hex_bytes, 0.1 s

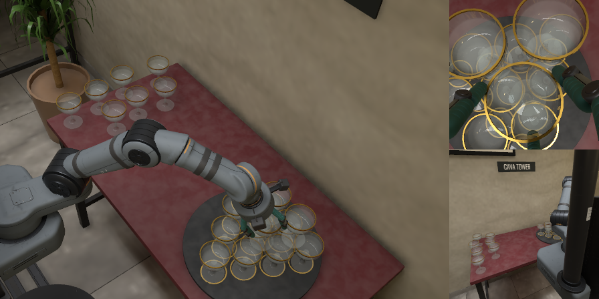R 208 1182 787, 33 91 25, 89 -22 -39, 92. Base. Camera 1416, 6 75 66, 100 -8 0

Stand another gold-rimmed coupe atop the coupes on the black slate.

8008008008008008002EA800800800
